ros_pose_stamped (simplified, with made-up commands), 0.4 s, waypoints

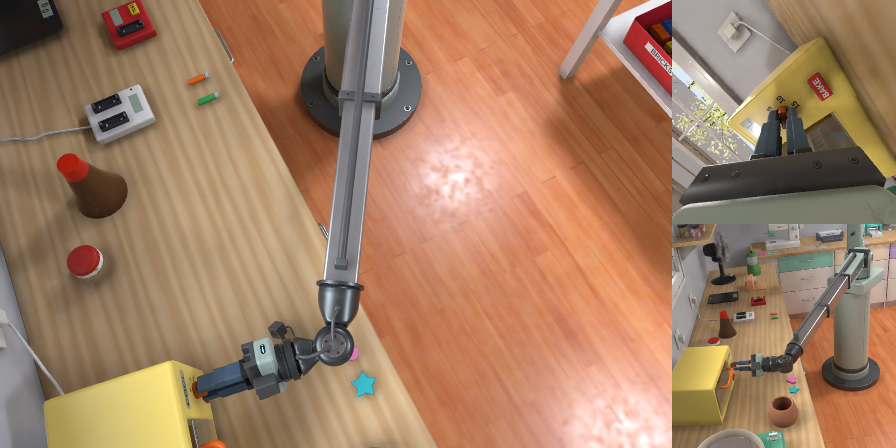R 95 -1235 95, -81 -59 0, 29 -41 -87, 13. Camera 334 -1218 984, -13 34 -93, 95 31 -2
pose: {position: {x: 0.0952, y: -1.2352, z: 0.0955}, orientation: {x: -0.473, y: -0.525, z: 0.692, w: 0.149}}
gripper: {position: 0.0132}

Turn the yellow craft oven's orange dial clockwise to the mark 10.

pose: {position: {x: 0.0970, y: -1.2337, z: 0.0954}, orientation: {x: -0.473, y: -0.525, z: 0.692, w: 0.149}}
gripper: {position: 0.0598}
